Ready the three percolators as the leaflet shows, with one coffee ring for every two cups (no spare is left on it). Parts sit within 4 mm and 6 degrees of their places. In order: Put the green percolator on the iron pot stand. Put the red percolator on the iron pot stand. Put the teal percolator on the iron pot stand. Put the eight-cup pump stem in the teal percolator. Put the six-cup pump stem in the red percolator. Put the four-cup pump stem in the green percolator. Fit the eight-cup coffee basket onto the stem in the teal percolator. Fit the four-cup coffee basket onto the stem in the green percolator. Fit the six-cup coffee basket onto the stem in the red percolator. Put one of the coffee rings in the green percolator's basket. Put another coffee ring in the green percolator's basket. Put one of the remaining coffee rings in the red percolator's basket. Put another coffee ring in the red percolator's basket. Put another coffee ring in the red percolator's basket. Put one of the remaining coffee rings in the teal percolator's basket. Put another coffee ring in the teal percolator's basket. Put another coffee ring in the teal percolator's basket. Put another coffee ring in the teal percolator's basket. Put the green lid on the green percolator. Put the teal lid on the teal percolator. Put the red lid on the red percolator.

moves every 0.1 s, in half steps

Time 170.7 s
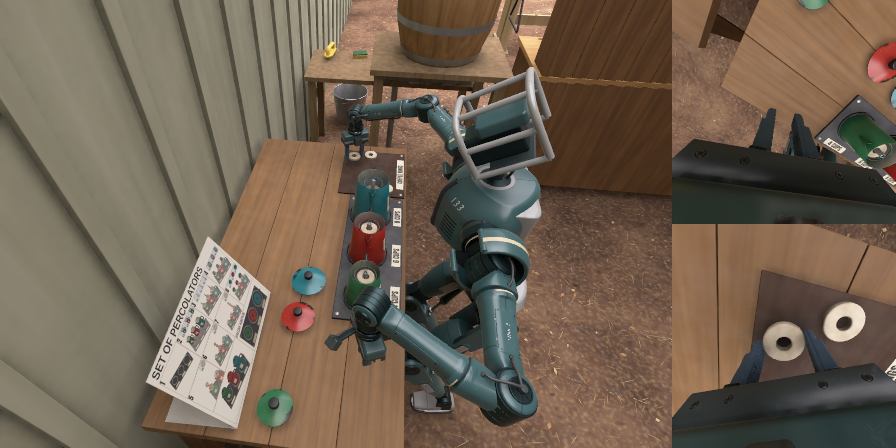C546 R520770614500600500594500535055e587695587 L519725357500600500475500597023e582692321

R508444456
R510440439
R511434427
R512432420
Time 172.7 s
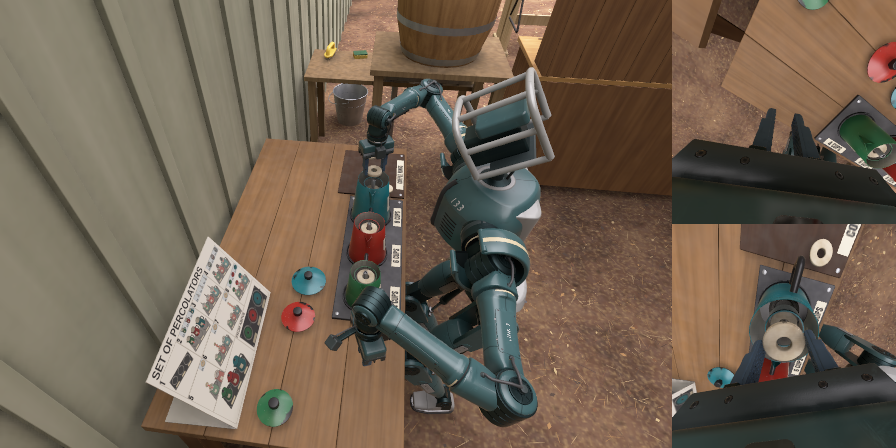C546 R535723528500600502594500535055e584679584 L519725356500600500475500597023e582692321

R502500490498500499500
hold
hold
R500516500
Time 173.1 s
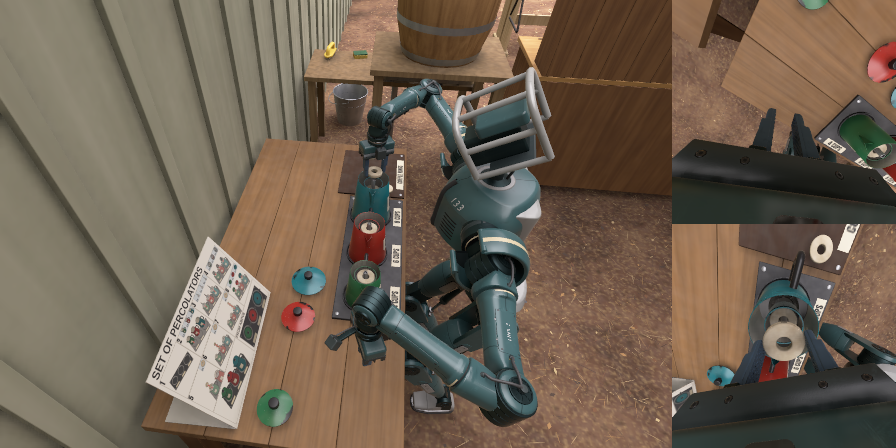C546 R535724527500600501594500535055e583678584 L519725356500600500475500597023e582692321

R500530500
R500532500498500499500
R499526502
R500524500
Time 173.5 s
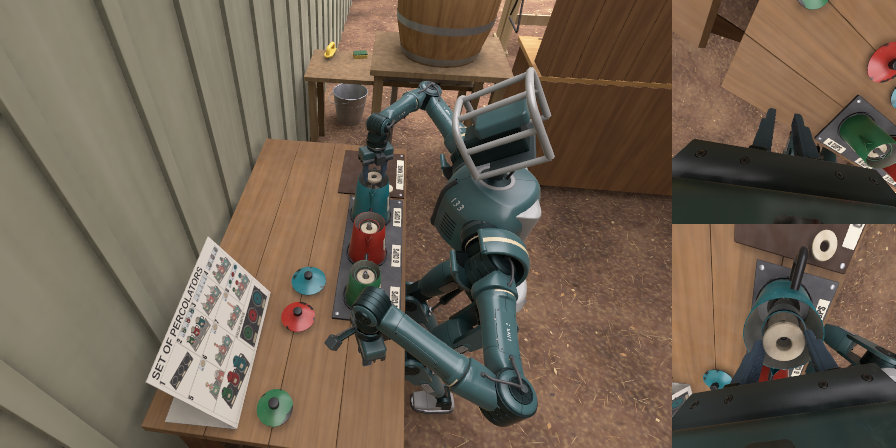C546 R535729527500600500594500535055e583681585 L519725356500600500475500597023e582692321

R500524500
R500522500
R500520500
R500512500
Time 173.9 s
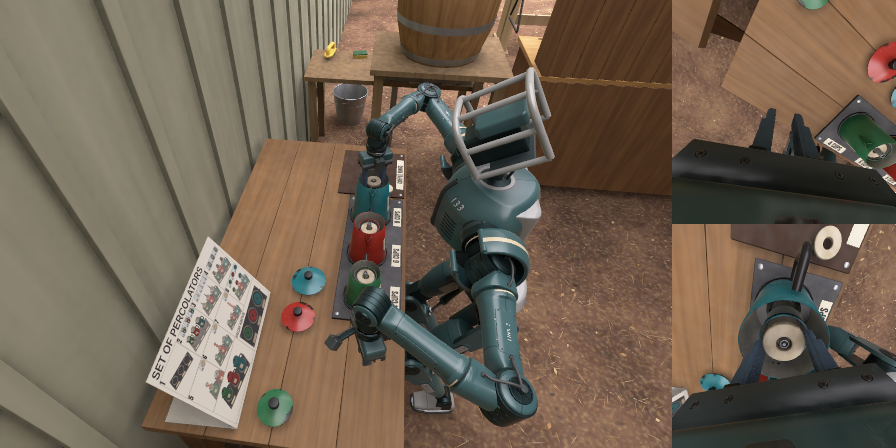C546 R535735527500600500594500535055e583683585 L519725356500600500475500597023e582692321

hold
hold
R500500500500500500510
R500500500500500500505
hold
